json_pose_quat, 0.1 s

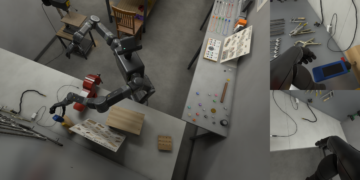R 402 -329 332, 0 -17 -99, 100 0 0, 96, tips 15 -12 123, 21 105 124, 4 106 125, -13 107 121, -28 104 102. L 719 108 217, 60 57 -55, -71 70 -5, 72, tips 15 -4 124, 21 -91 125, 4 -90 125, -13 -91 122, -27 -92 108. Base. Camera 239 662 1380, -17 -37 -91, -90 43 -1
{"right": {"position": [0.402, -0.329, 0.332], "rotation": [0.061, 0.704, 0.705, -0.061], "gripper": 0.096, "thumb": [0.015, -0.012, 0.123], "index": [0.021, 0.105, 0.124], "middle": [0.004, 0.106, 0.125], "ring": [-0.013, 0.107, 0.121], "little": [-0.028, 0.104, 0.102]}, "left": {"position": [0.719, 0.108, 0.217], "rotation": [0.444, -0.353, 0.807, 0.162], "gripper": 0.072, "thumb": [0.015, -0.004, 0.124], "index": [0.021, -0.091, 0.125], "middle": [0.004, -0.090, 0.125], "ring": [-0.013, -0.091, 0.122], "little": [-0.027, -0.092, 0.108]}, "base": [0.000, 0.000, 0.000]}

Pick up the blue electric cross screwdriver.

{"right": {"thumb": [0.016, -0.012, 0.123], "index": [0.021, 0.106, 0.124], "ring": [-0.013, 0.107, 0.122], "little": [-0.028, 0.105, 0.102]}, "left": {"position": [0.736, 0.122, 0.202], "rotation": [0.440, -0.356, 0.808, 0.163], "gripper": 0.071, "ring": [-0.013, -0.092, 0.122]}}
